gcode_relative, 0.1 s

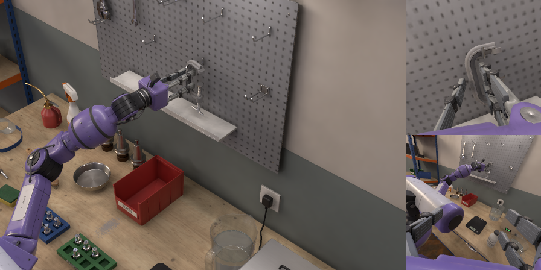R 308 -122 471, 24 94 -25, 97 -25 -2, 128. L 638 735 554, 79 62 3, 62 -78 -10, 38. Camera 597 -859 1585, 5 78 -63, 100 -6 1

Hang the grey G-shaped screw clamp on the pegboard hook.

T1 G91 G1 X0.0 Y0.0 Z0.0 A0.0 B0.0 C0.0 S128.0
T2 G91 G1 X-2.4 Y-2.6 Z-0.5
